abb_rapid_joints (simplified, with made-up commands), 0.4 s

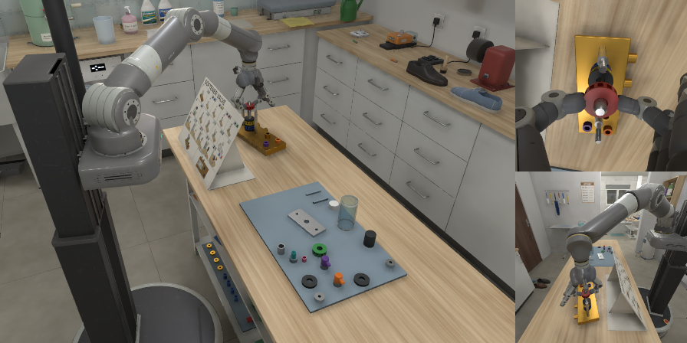R joints -57 66 -12 53 -8 73 -1, 510 577 139, -1 0 -100, 89 46 -1, 34, tips 0 -30 157, 30 108 170, 0 27 159, -30 102 174. Torso joints 880. Base. Camera 268 -1061 936, 14 81 -57, 99 -17 0
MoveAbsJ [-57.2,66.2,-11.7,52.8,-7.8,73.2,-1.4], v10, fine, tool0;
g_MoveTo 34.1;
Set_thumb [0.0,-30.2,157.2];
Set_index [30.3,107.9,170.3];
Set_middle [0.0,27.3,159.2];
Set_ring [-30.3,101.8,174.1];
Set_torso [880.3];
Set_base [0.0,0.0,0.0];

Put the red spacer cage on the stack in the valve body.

MoveAbsJ [-57.0,69.8,-11.1,52.5,-6.5,68.7,0.4], v150, fine, tool0;
g_MoveTo 19.6;
Set_thumb [0.0,-17.2,151.6];
Set_index [30.3,108.8,169.6];
Set_middle [0.0,4.8,148.2];
Set_ring [-30.3,108.4,169.6];
